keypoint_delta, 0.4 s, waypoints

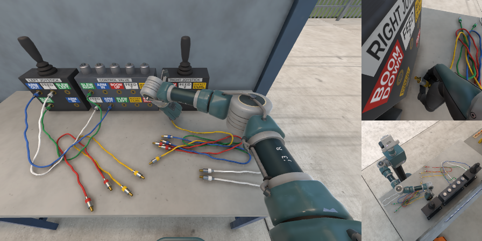R -53 494 513, -27 85 46, 91 37 -15, 0, tips 16 42 104, 20 50 106, 6 45 62, -10 43 56, -22 42 51. Base. Head 0 47. Camera 522, 0 73 68, 100 0 0

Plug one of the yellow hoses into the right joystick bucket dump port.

R500501497500500500500500500t504519488i504482486m500500500r500500500l500500500 B500499500 E498499
